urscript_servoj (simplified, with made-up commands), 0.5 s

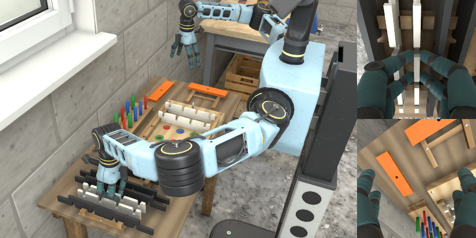R joints 92 66 -86 97 -88 96 61, 484 -340 141, 0 0 -100, -87 50 0, 112, tips 19 -66 131, 19 66 131, -19 66 131, -19 -66 131. L joints 106 67 -124 103 -89 69 -55, 453 341 11, 0 0 -100, 0 -100 0, 3, tips 19 10 130, 19 -9 130, -19 -9 131, -19 10 131. Torso joints 668. Base. Camera 38 969 836, 27 -76 -59, -93 -36 4
right: servoj([1.6096, 1.1456, -1.4930, 1.6919, -1.5404, 1.6803, 1.0733])
right: rq_move(0)
right: set_thumb([0.019, -0.066, 0.131])
right: set_index([0.019, 0.066, 0.131])
right: set_middle([-0.019, 0.066, 0.131])
right: set_ring([-0.019, -0.066, 0.131])
left: servoj([1.8418, 1.1650, -2.1677, 1.8043, -1.5483, 1.2044, -0.9655])
left: rq_move(249)
left: set_thumb([0.019, 0.010, 0.130])
left: set_index([0.019, -0.009, 0.130])
left: set_middle([-0.019, -0.009, 0.131])
left: set_ring([-0.019, 0.010, 0.131])
set_torso([0.668])
set_base([0.000, 0.000, 0.0000])

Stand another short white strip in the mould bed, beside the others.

right: servoj([1.6097, 1.1468, -1.4929, 1.6933, -1.5403, 1.6801, 1.0735])
left: servoj([1.9370, 1.2046, -2.1079, 1.8441, -1.5010, 1.3453, -0.9721])
left: rq_move(255)
left: set_thumb([0.019, -0.003, 0.124])
left: set_index([0.019, 0.011, 0.119])
left: set_middle([-0.019, 0.013, 0.119])
left: set_ring([-0.019, -0.011, 0.119])
set_base([0.000, 0.000, -0.0001])
